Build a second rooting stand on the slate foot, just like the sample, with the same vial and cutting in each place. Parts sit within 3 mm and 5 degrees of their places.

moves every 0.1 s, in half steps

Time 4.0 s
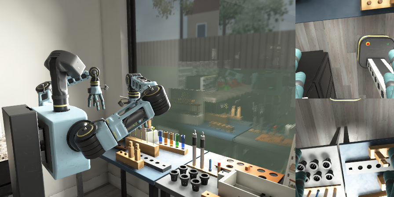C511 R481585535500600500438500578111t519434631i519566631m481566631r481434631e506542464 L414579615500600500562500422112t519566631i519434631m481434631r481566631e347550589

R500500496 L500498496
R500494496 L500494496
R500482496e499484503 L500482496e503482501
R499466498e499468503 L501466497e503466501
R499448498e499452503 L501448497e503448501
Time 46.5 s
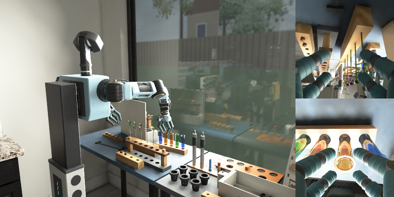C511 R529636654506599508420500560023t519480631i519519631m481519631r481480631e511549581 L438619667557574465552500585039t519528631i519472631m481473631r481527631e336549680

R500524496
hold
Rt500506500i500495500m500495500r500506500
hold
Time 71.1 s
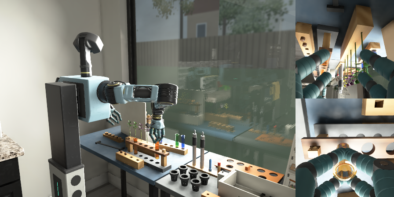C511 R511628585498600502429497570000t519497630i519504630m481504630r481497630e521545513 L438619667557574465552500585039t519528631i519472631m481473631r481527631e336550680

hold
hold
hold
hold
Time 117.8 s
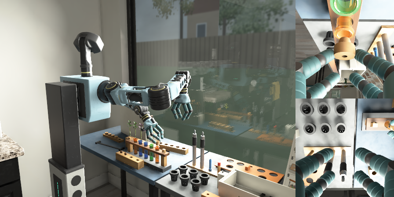C511 R544584562500600500429499570028t518477631i519522631m481522631r481478631e510545495 L513624584547574453571500571024t519519631i519479631m481485630r481515630e429565657

L498508501
L498516501t500498499i500503499r500502500
L498522501
L497526499i500502499m500499500
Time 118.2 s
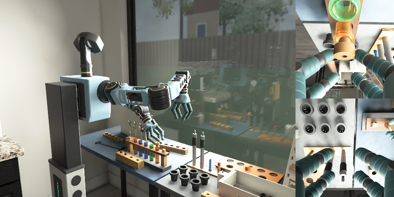C511 R544584562500600500429499570028t518477631i519522631m481522631r481478631e510545495 L513627584546575452571501571024t519519631i519479631m481483631r481517631e429566657

L497526499i500503500
L497518499t500497499i500506498m500502499r500497499
L496510500t500496499i500508498m500505499r500495499
Li500508498
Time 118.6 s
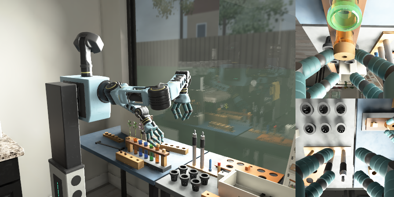C511 R544584562500600500429499570028t518477631i519522631m481522631r481478631e510545495 L513630584546575452571501571023t519519631i519480631m481486630r481514630e429568656

Lm500503499
Li500506499r500500499
Lt500497499i500505499m500498500r500502500
Lt500498499i500502499m500499500r500501500
Lt500501500i500501500r500499500
L497500499t500502500i500498500m500498500r500501500
Lt500504500i500496500m500496500r500504500
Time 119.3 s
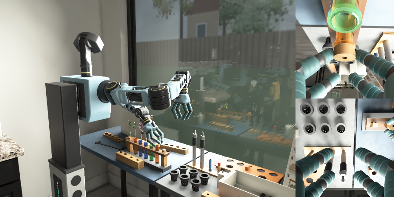C511 R544584562500600500429499570028t518477631i519522631m481522631r481478631e510545495 L513630584546575452571501571026t518521631i519478631m481486629r481514629e429568656

Lt500506500i500493500m500491501r500510501
Li500495500m500491501r500510501
Lt500502500i500499500m500493501
Lm500495501r500504501
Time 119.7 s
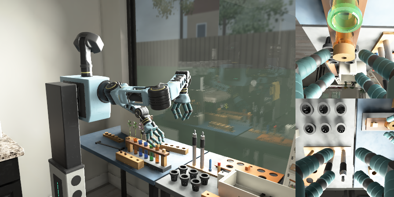C511 R544584562500600500429499570028t518477631i519522631m481522631r481478631e510545495 L513630584546575452571501571036t518526631i519473631m481478630r481523630e429568656

L497490499t500502500i500499500m500495501r500504501
L497478499r500504501
L486468509
L469464522501500502500
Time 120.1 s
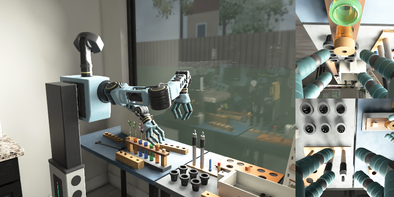C511 R545584562500600500429499570028t518477631i519522631m481522631r481478631e510545495 L512627584546575453571501571038t518528631i519473631m481473631r481527631e429567656

L443468545
L417474567502502503500
L396480582502502503500e425468595
L384484590502502503500
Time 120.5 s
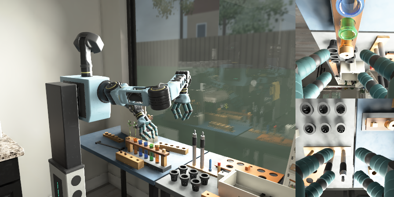C511 R544584562500600500429499570028t518477631i519522631m481522631r481478631e510545495 L500623595546576453571501571039t518528631i519473631m481473631r481527631e421563668

L381486592502502503500
L381488592503502505500
L380488590503502505500e385466573
L381488592505502504500
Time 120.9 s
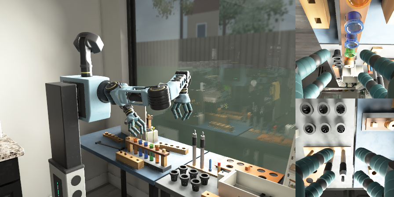C511 R544584562500600501429499570028t518477631i519522631m481522631r481478631e510545495 L482621609545577455571500571039t518528631i519473631m481473631r481527631e404558682

L382486594503502505500
L384488597503502505500
L390488603503502505500
L398488607503502505500e359470516
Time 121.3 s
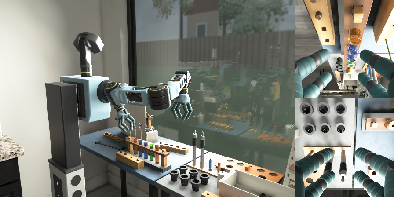C511 R544584562500600501429499570028t518477631i519522631m481522631r481478631e510545495 L464619625543579456571500570039t518528631i519473631m481473631r481527631e382553690

L407486615503502505500
L419486622503502505500
L429486630503502505500
L439486636
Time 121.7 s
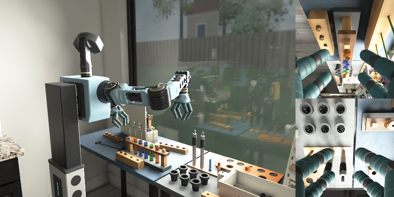C511 R544584562500600501429499570028t518477631i519522631m481522631r481478631e510545495 L451617645541581458571500570039t518528631i519473631m481473631r481528631e361550689

L447486640504502502500
L452486641505502504500
L455486642
L456486644503502505500
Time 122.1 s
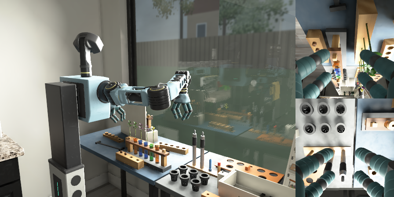C511 R544584562500600500429499570028t518477631i519522631m481522631r481478631e510545495 L444614667539582459572500569039t518528631i519473631m481473631r481528631e349549686

L456490644e482490495
L456496644505502504500
L457516638
L461542629507502503500
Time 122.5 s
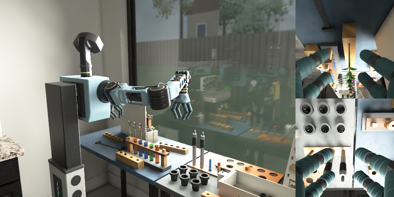C511 R544584562500600500429500570028t518477631i519522631m481522631r481478631e510545495 L437615689537583460573501569039t518528631i519473631m481473631r481528631e347548686

L466576607505500504500
L475606580506500506500
L483628551508500505500
L490642525
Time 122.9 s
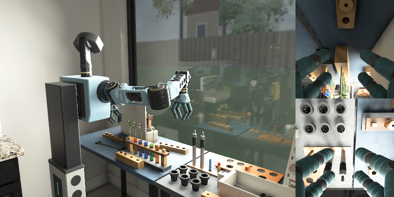C511 R544584562500600500429500570028t518477631i519522631m481522631r481478631e510545495 L434631702535585461573501568039t518528631i519473631m481473631r481528631e353552687

L494638509507500503500
L496622500
L497592499506500501500
L497556499
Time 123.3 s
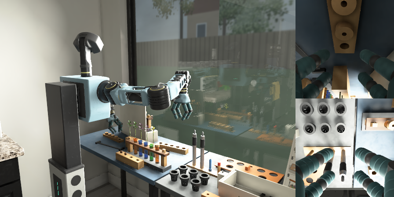C511 R544584562500600500429500570028t518477631i519522631m481522631r481478631e510545495 L434648703534586462574501568039t518528631i519473631m481473631r481528631e360560688

hold
hold
hold
hold
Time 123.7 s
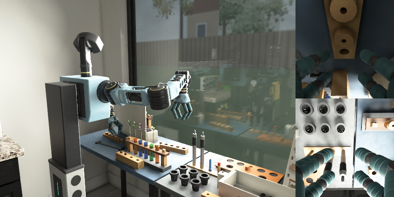C511 R544584562500600500429500570028t518477631i519522631m481522631r481478631e510545495 L433651703534586463574500568039t518528631i519473631m481473631r481528631e361561688

L497512499
L496524498501498502500
L496536498e522514500
L496540498
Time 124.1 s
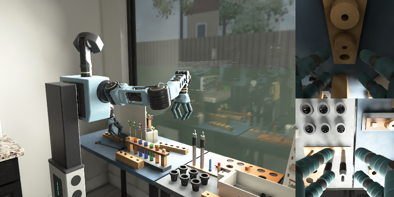C511 R544584562500600500429500570028t518477631i519522631m481522631r481478631e510545495 L433655703534587464573500568039t518528631i519473631m481473631r481528631e362563688

L499530498500500500500
hold
L499506498
Lt500495500i500505500m500505500r500494500
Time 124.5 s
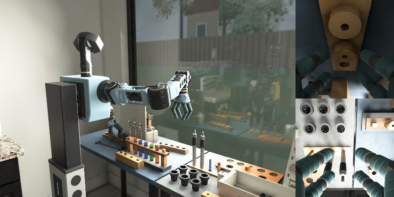C511 R544584562500600500429500570028t518477631i519522631m481522631r481478631e510545495 L433658703534587463573500568039t518528631i519473631m481473631r481527631e364564688

hold
Lt500495500i500505500m500505500r500494500
Lt500495500i500505500m500505500r500495500
Lt500499500i500501500m500501500r500498500
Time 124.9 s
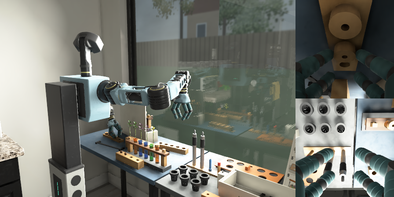C511 R544584562500600500429500570028t518477631i519522631m481522631r481478631e510545495 L433659703534587463573500568027t518521631i519478631m481479631r481520631e364564688

Lt500497499i500506498m500506498r500493498
Lt500495498i500509497m500508497r500492497
hold
Lt500495499m500505499r500495499
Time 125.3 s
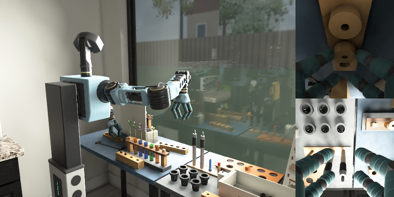C511 R544584562500600500429500570028t518477631i519522631m481522631r481478631e510545495 L433658703534587464573500568025t518520630i519479631m481485629r481514629e364564688

Li500508498
hold
hold
L497482499
L497460499
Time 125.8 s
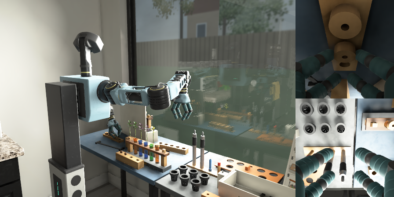C511 R544584562500600500429500570028t518477631i519522631m481522631r481478631e510545495 L433658703534587464573500568025t518520631i519479631m481487629r481511629e364564688

L499424498500502500500
L500396493500504500500
L504376476500506500500
L508368457500506500500
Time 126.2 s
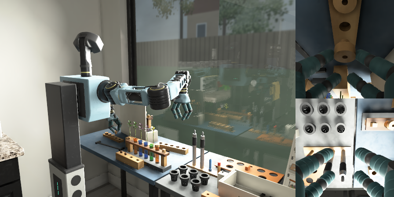C511 R544584562500600500429500570028t518477631i519522631m481522631r481478631e510545495 L433644702533587464574500567025t518520631i519479631m481488629r481511629e358557688

L516380428498508501500
L522400401498508501500
L526430377497508499500
L531454362497506499500e493480500
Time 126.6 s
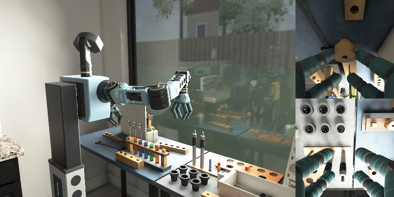C511 R544584562500600500429500570028t518477631i519522631m481522631r481478631e510545495 L437627689532587463576500565025t518520631i519479631m481488629r481511629e351551687

L533472354497506499500
L533480351497506499500
L534486348497508499500
L534486348
